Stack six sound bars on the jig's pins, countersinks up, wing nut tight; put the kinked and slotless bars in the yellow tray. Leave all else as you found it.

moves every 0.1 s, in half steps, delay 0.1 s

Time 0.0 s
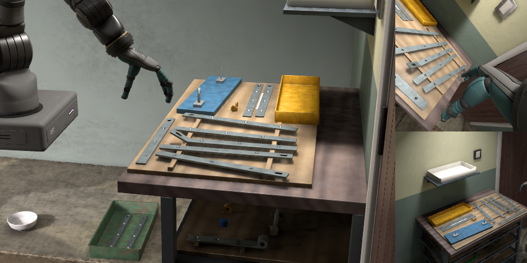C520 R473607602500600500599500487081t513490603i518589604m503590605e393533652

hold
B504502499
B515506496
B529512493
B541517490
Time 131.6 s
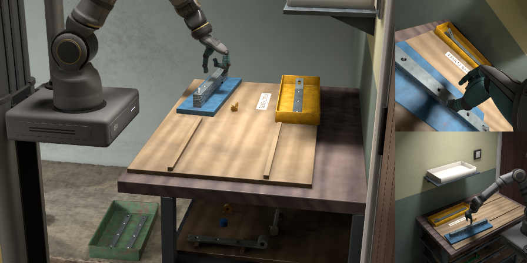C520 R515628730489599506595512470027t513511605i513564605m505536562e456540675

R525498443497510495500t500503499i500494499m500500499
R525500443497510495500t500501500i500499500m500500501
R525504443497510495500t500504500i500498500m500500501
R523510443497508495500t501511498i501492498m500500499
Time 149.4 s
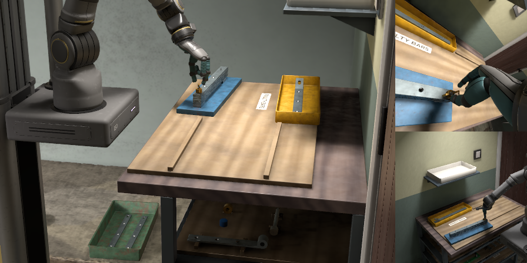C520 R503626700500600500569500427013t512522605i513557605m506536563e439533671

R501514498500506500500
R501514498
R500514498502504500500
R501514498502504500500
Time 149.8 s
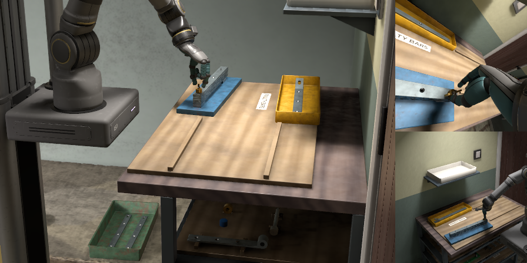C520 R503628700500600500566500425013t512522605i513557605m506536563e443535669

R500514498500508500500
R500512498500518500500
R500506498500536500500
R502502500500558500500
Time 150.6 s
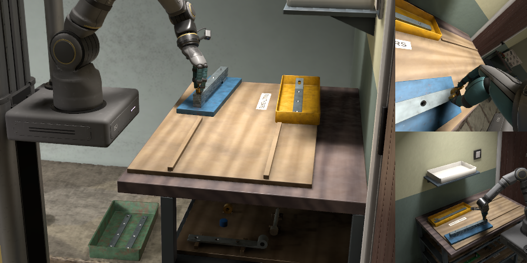C520 R503631700500600501528501404013t510521604i513557605m506536563e456541670

R500500498500626502500t505501500
R500500498500628502500
R498500500500628502500t506501500i499499500
R498500500498620500500t507501500
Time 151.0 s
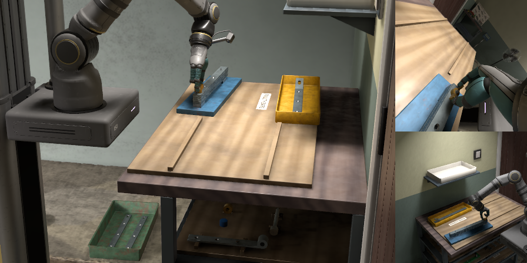C520 R503631700500600501460501408014t509521604i513558605m506536563e466548671

R500500500498606500500t508501500
R500500500500586500500t509501500
R500500502500568500500t510502500
R500500502500550500500e506508482
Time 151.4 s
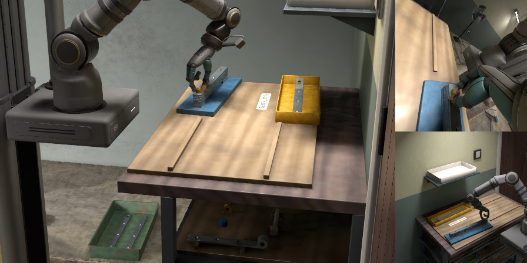C520 R503631700500600500415500448014t509521604i514558606m506536563e469552670

R500500502500536500500t512502500
R500500502502526500500
R500500502502520500500t513502500e502506483
R500500502502518500500t514502500i497498499
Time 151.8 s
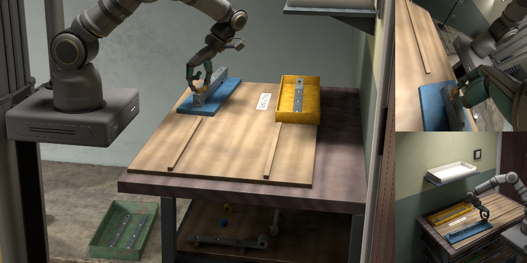C520 R503631700500600499405500469014t509521604i515558606m506536563e470553668

R500500502502518500500i496498499
R500500502502518500500t515503500e503506485
R500500502502518500500t516503500
R500500502502518500500t516503499i496498499
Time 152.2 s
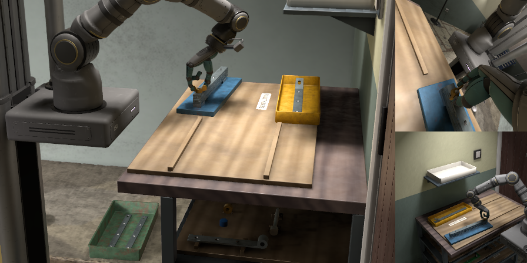C520 R503631700500600499403500477014t509521604i514558606m506536563e470553666

R500500502502518500500e502506483
R500500502502518500500t517503499i496497499
R500500502502518500500i495497499
R500500502500518500500t517504499e502506483
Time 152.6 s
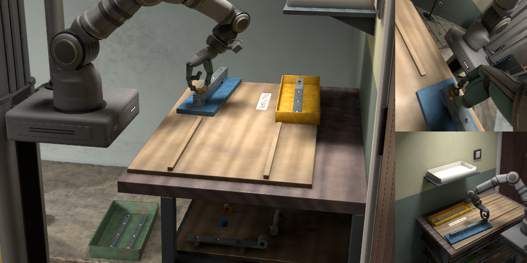C520 R503631700500600500401500486014t510521604i514558605m506536563e471554663

R500500502500518500500t517504499
R501500504502518500500t518504499
R501500504502518500500e500506484
R501500504502518500500
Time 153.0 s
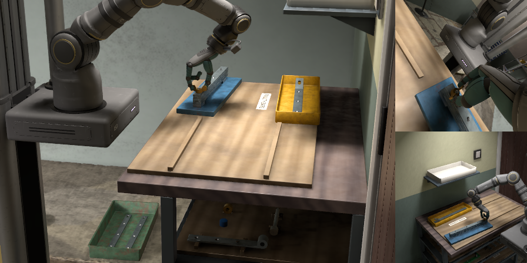C520 R502631700500600499400500494014t511520604i513557605m506536563e471555661

R503500503502518500500t518505498
R500500500500500500500
Rt519506498
hold
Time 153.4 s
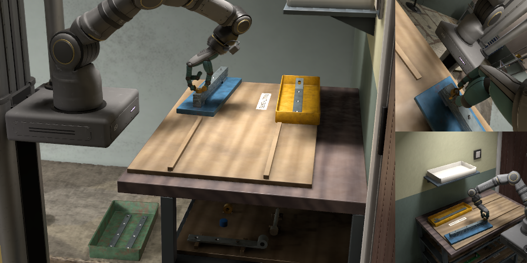C520 R502631700500600499400500500014t511520604i513557605m506536563e471555660

hold
hold
hold
R502500500502510500500t518507498
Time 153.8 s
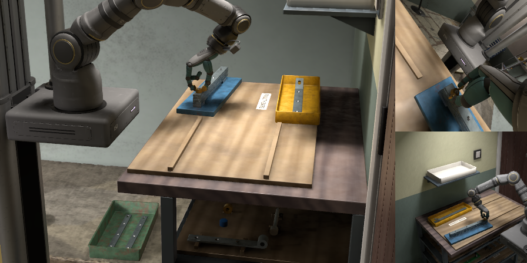C520 R502631700500600499400500496014t512520604i512557605m506536563e471556660

R504500499504518499500e502508481
R504500499504530499500e500512467
R504500499502538500500e499516459
R504500499502546500500e496514456
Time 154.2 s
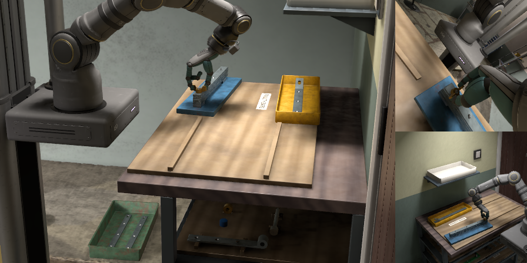C520 R503631700500600500400500505014t512521604i512558605m506536563e471556658

R504500499502550500500t519507498e493514454
R502500500502552500500t519507497e491512453
R502500500502552500500e488514451
R502500500502546500500i497496498
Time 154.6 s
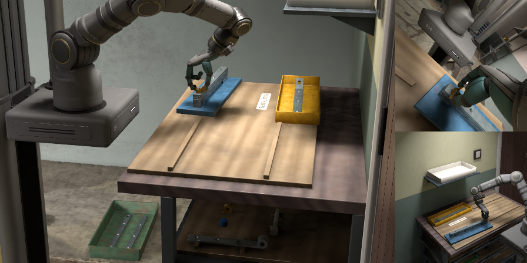C520 R503631700500600500404500528013t511521604i513558606m506536563e470558651

R502500500502538500500e488510466
R504500501502530500500
R504498501502524500500t512505499i498497499
R504498499502522500500t505507499i500494499m500500499e493504479
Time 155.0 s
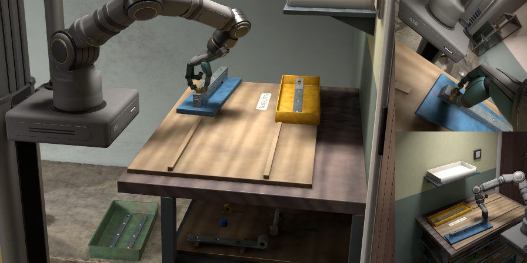C520 R503631700500600500410500544014t510521604i513558605m506536563e469560646

R504498501502522500500t504512498i500489498m500500497
R502500501502522500500t505516496i501484496e493506479
R502500501502520500500m500500497
R502500501500520498500t507511497i500486496m500500497e491506481
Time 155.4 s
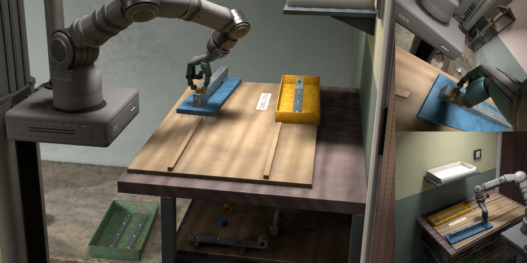C520 R503631700500600500415500552011t507524603i515558606m506537560e468561644

R504500501500520498500t507506499i499490497
R504500501500518498500t507503500i498493498m500500497
R504500501501518498500t508501501i498495499e492504483
R506500501501524498500t506498501i497497499m500500498e488508476
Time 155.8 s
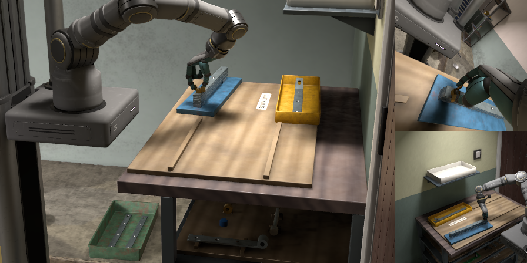C520 R502631700500600500420500561006t506528603i516556605m506537557e467561641

R506500501501534498500e484512467
R507500503501542498500t507497501i497498499m500500501e479514462
R509500502502548500500i497499500m500500502e474512461
R509500502502550500500t510496502m500500503e472514459
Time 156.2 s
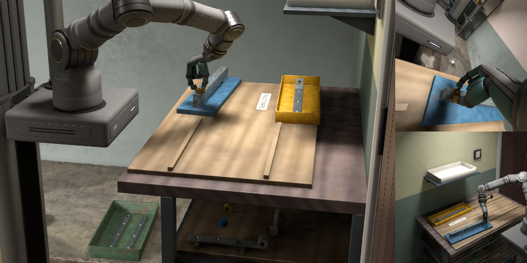C520 R502631700500600500431500573006t502527602i517555605m506537556e464563637

R511500504501552498500m500500503e470514460
R504500501500494500500i495501500e503498505
Rt515495503m500500502
hold
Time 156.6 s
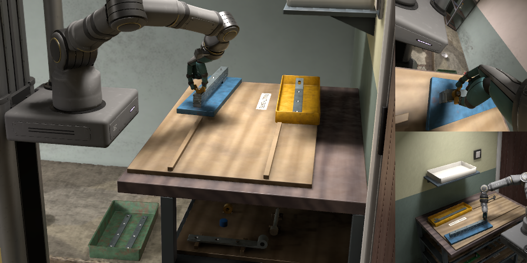C520 R501631700499600499440500580006t498527601i517554605m506536559e461564632

hold
hold
hold
R506500499502506500500
R508502500501514498500t514496503m500500501e495508487
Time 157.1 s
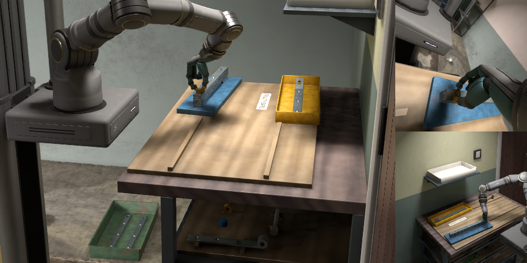C520 R502631700499600499435500576006t499527602i516554606m506536560e463563635

R513502501503524497500e491516478
R513502501503534497500e484520469
R513502501503544497500e477520464
R513502503501550498500e470516462
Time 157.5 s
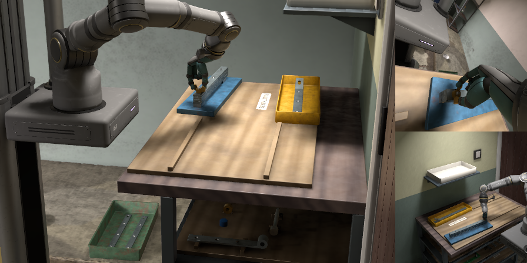C520 R502631700499600500442500582005t498528601i517555606m506536561e462565632

R513502503501550498500e469514464
R515502501501544498500e472512470
R515502501501536498500e478508476
R515502501501530498500e481506482
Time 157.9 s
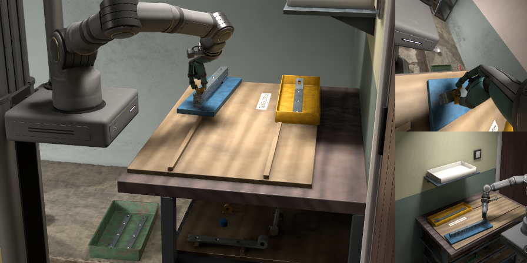C520 R501631700499600500461500592005t496528601i518554606m506536561e458568627

R504502501500494500500e503498503
hold
hold
hold
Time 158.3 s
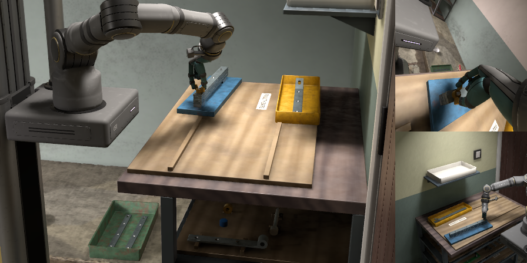C520 R501631700499600499459500591005t496527601i517554605m506536561e458568627

R506500499
R502500500500500500500
hold
hold
hold
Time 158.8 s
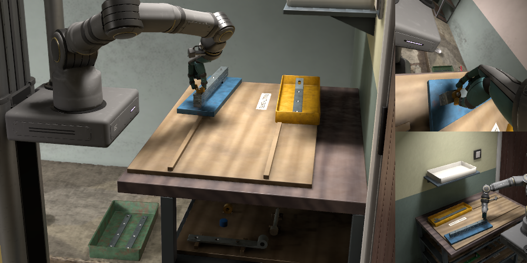C520 R501631700498600499457501590006t496526601i516553605m506536561e459568628

R502500500500500500500
hold
hold
hold
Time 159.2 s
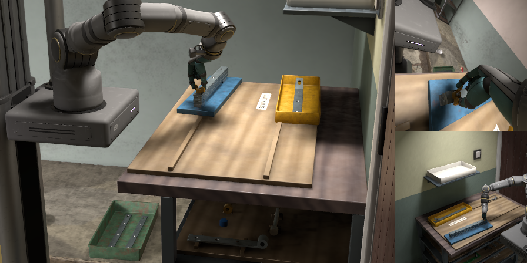C520 R501631700498600498455501589007t496526601i516553605m506536561e459568628

R503500497503500497500t513497503i497504500e497516488
R505500497505484495500t512492503i497508501e510534489
R505500497505450497500t510483503i498519501m500500501
R506500499503416497500t514475503i498525500
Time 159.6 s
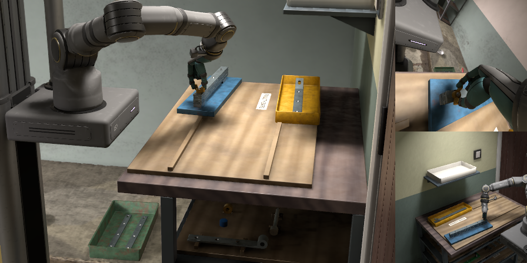C520 R501631700500600499450501587008t497525602i516554605m506536561e460570627

R504494499502402500500t513474502i497526499
R500484500502404500500t514479500i498515498
R500460500500432502500t506492500i499505500
R500438500500460500500t502499500i500500501
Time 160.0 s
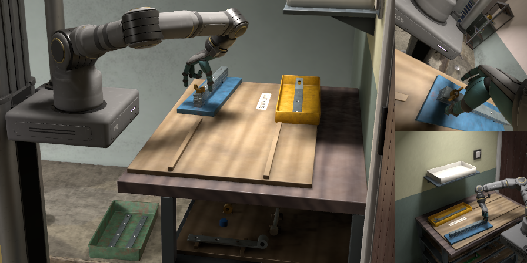C520 R502630700500600501414500551048t513498604i513580605m506536562e469575634

R500418498e504478518
R500406498500494500500i500498500
R500404498
R500408498t500501500
